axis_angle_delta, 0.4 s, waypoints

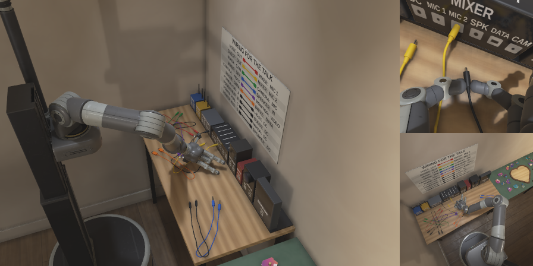R 682 -14 10, 70 12 -70, 29 -95 13, 5, tips 0 -12 157, 30 117 164, 0 16 159, -30 120 161. Base. Camera 155 -1349 1382, 26 72 -64, 94 -35 -1

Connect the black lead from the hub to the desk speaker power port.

position: -0.5 -1.2 5.2; rotation: 0.23 -0.05 -0.97 2.5; gripper: 0.0; thumb: 0.0 0.7 -0.3; index: 0.0 -0.1 0.0; middle: 0.0 -1.0 -0.4; ring: 0.0 -1.1 0.7
base: 0.0 0.0 0.0
